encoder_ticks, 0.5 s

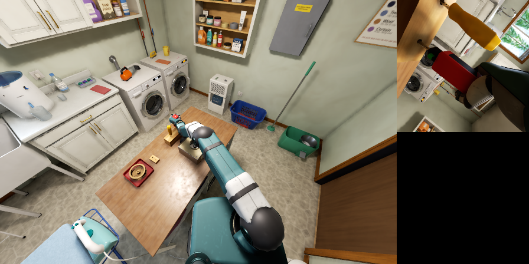R joints -31 82 57 -38 -88, 792 398 206, 98 -12 -16, 11 99 -7, 0, tips 18 38 119, 21 49 110, 5 37 98. Torso joints 869. Base. Camera 17 179 955, 63 4 -78, 6 -100 0
1698,2976,2694,1613,1050,0,18,38,119,21,49,110,5,37,98,869,0,0,2048

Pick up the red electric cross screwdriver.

1699,2813,2832,1637,1043,0,20,69,105,20,41,106,4,28,84,869,0,0,2048
